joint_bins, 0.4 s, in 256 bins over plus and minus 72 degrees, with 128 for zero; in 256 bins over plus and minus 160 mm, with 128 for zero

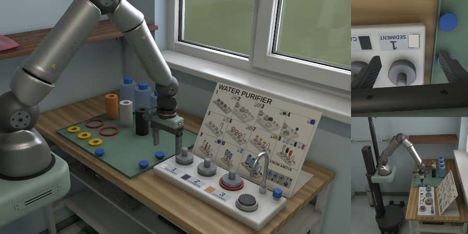R joints 15 36 0 115 -1 29 -17, 491 -117 110, 1 0 -100, -6 100 0, 91. Torso joints 574. Base. Camera -341 -938 765, 66 62 -42, 69 -72 2

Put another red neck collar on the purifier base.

107 126 127 136 129 121 146 211 128 128 128 128
